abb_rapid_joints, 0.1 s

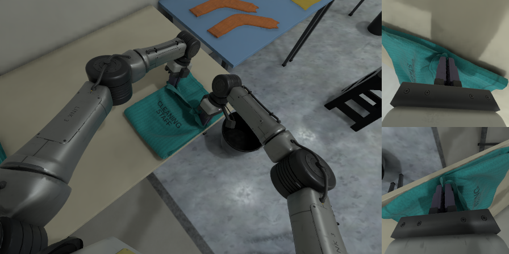R joints 65 -3 -79 55 90 -89 -7, 507 110 37, -42 22 -88, -78 41 47, 4. L joints 74 21 -93 39 84 -101 -99, 619 307 37, -41 22 -88, 78 -41 -47, 4. Torso joints 327. Base. Head 26 66. Camera 213 26 653, 36 17 -92, 43 -90 0
T_ROB_R: MoveAbsJ [64.6,-3.3,-78.6,54.6,90.3,-88.7,-7.4], vmax, fine, tool0;
T_ROB_R: g_MoveTo 4.4;
T_ROB_L: MoveAbsJ [74.4,21.1,-93.5,39.2,83.5,-100.6,-98.6], vmax, fine, tool0;
T_ROB_L: g_MoveTo 4.0;
Set_torso [327.2];
Set_base [0.0,0.0,0.0];
Set_head [25.7,66.3];

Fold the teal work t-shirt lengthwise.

T_ROB_R: MoveAbsJ [64.8,-3.3,-78.5,54.9,90.3,-88.9,-7.1], vmax, fine, tool0;
T_ROB_R: g_MoveTo 0.0;
T_ROB_L: MoveAbsJ [74.6,21.5,-93.4,40.0,83.5,-100.9,-98.3], vmax, fine, tool0;
T_ROB_L: g_MoveTo 0.0;
Set_head [25.6,66.3];
